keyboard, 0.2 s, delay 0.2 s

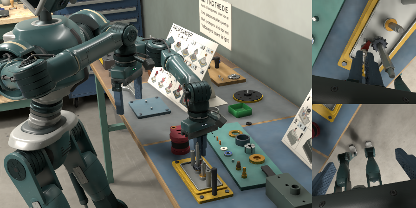R -113 569 1372, 0 100 0, -41 0 -91, 110. L 93 766 1400, 0 100 0, -84 0 -54, 7. Base. Camera 832, -2 39 92, 100 6 0

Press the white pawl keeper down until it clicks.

L> f6
